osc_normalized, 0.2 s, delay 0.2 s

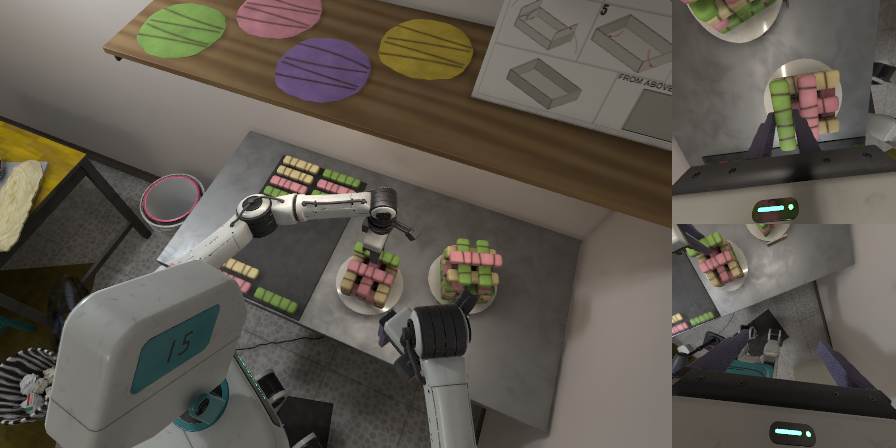R 384 -180 412, 0 0 -100, 0 -100 0, 128. L 588 133 124, 0 0 -100, -88 -48 0, 32. Base. Camera 212 -228 1175, 28 42 -86, 80 -60 -3

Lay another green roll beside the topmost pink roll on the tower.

[0.000, 0.000, 0.000, 0.000, 0.000, 0.000, -1.00, -0.002, -0.001, -0.038, -0.001, 0.001, 0.014, 0.44, 0.000, 0.000, 0.000]
